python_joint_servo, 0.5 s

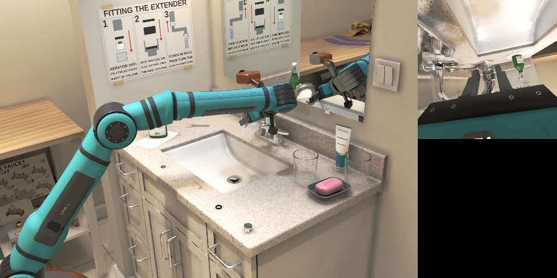R joints -28 33 61 51 103 -106, 736 553 117, -61 54 -59, -66 -75 0, 35. Base. Camera 927 -971 733, -20 89 -41, 98 19 -6
arm.servo_j([-0.491, 0.579, 1.069, 0.895, 1.806, -1.853])
arm.gripper.move(0.035)
base.move(0.000, 0.000, 0.000)

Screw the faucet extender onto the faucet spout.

arm.servo_j([-0.528, 0.285, 1.475, 0.828, 1.023, -1.325])
